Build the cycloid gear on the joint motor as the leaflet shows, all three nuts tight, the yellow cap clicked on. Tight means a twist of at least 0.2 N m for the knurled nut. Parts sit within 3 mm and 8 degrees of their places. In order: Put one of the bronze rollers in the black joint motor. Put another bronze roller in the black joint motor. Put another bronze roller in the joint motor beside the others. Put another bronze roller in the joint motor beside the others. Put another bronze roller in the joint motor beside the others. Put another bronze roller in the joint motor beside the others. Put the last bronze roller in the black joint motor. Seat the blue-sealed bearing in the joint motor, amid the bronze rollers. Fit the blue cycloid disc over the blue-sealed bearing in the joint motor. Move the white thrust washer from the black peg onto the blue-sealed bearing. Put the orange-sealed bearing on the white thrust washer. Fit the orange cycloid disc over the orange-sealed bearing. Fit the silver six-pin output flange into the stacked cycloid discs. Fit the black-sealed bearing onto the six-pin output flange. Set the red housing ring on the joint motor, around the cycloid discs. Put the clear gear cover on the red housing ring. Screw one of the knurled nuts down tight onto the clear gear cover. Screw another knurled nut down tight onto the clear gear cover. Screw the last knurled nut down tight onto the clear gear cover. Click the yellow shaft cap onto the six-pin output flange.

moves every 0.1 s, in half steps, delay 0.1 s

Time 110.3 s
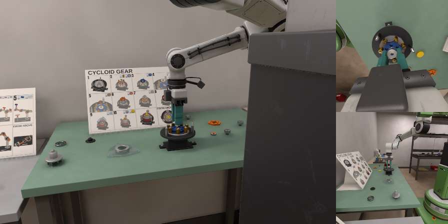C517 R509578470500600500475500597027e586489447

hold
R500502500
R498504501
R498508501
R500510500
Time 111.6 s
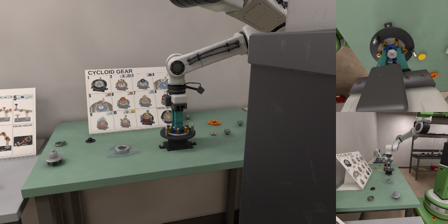C517 R509583470500600500475500597027e586493447

hold
hold
hold
hold
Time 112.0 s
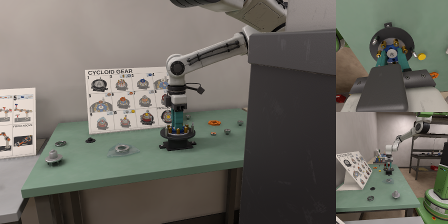C517 R509583470500600500475500597031e586493447

hold
R500478500
R500456500
R501436502
R507432505500502500511
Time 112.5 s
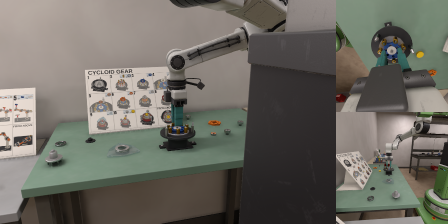C517 R509577470500600500475500597031e586490447

R533452530500512500500
R561480555498522501500
R576500569498528501500e521476477
R580512572500528500500e518488478
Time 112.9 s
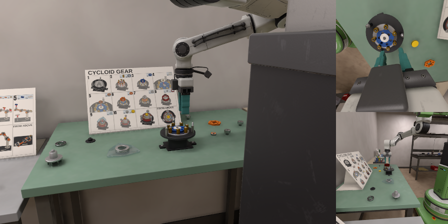C517 R518569478500600500485500599042e590482444

R580526568502530499500
R578540561500530500500
R574556550500530500500
R569566541502530499500
